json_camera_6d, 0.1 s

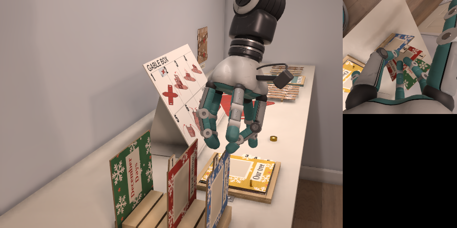R 88 49 610, -26 96 -2, -90 -23 37, 16, tips 0 -16 147, 113 -37 129, 10 13 147, -9 13 147, -112 -36 130. Camera 1244, -2 -95 -32
{"arm": {"position": [0.088, 0.049, 0.610], "rotation": [-0.346, -0.118, -0.931, -0.901, -0.235, 0.365], "gripper": 0.016, "thumb": [0.000, -0.016, 0.147], "index": [0.113, -0.037, 0.129], "middle": [0.010, 0.013, 0.147], "ring": [-0.009, 0.013, 0.147], "little": [-0.112, -0.036, 0.130]}}

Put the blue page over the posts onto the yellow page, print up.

{"arm": {"position": [0.087, 0.076, 0.621], "rotation": [-0.346, -0.119, -0.931, -0.900, -0.236, 0.365], "gripper": 0.016, "thumb": [0.000, -0.016, 0.147], "index": [0.114, -0.037, 0.128], "middle": [0.010, 0.013, 0.147], "ring": [-0.009, 0.013, 0.147], "little": [-0.112, -0.036, 0.130]}}
